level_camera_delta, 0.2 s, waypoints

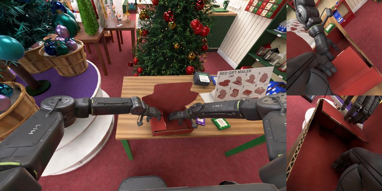R 215 674 348, -1 100 0, -95 -1 33, 52, tips 12 5 104, 18 69 105, 4 70 105, -11 73 102, -23 74 92. L 63 598 325, 2 100 6, -98 3 -19, 52, tips 12 -7 105, 18 -71 105, 3 -72 105, -10 -72 102, -24 -73 92. Base. Head -3 49. Camera 689, 0 75 66, 100 0 0

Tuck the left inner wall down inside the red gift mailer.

R501511499500500501499t501502500i500501501m500501500r500500500l500499500 L512520504498503503501t500500500i500496500m500500500r500500500l500500500 B500500500
